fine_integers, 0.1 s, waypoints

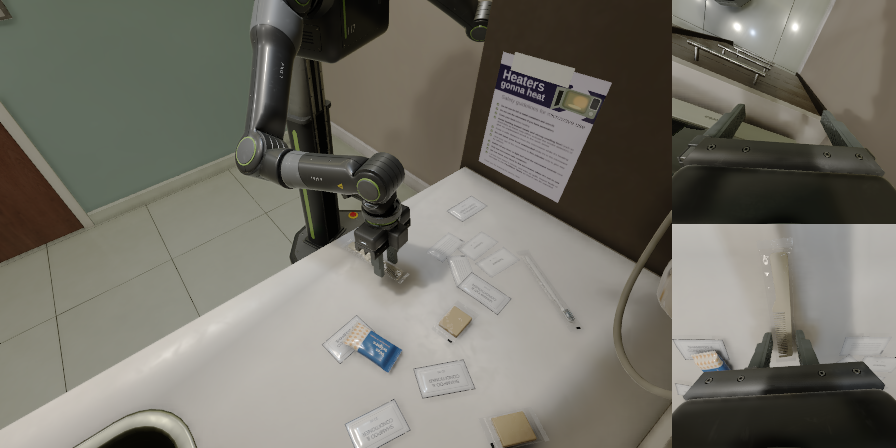R 493 -477 41, 8 -1 -100, 11 99 0, 33. L 606 428 91, 0 0 -100, 0 100 0, 110. Camera 724 -884 616, -47 54 -70, 80 59 -8
49335,-47694,4147,1680,30537,-51,3277,60614,42787,9135,-7,-31400,-19,11000

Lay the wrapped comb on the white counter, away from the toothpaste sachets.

48724,-48175,1946,2349,30590,-43,3141,60654,42796,9094,-3,-31405,-12,11000
